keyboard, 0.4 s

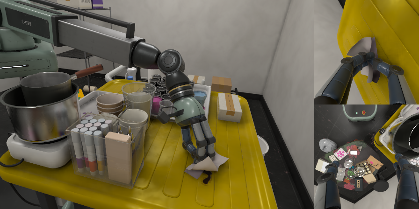R -375 97 291, 0 100 0, 87 0 49, 126, tips 0 -75 146, 12 74 147, -12 74 147. L 118 320 355, 31 74 -59, -37 67 64, 0, tips 0 10 142, 12 10 140, -12 1 146. Camera 338, 2 45 89, 100 -4 0

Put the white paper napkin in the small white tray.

R> a1 L> d20 s16
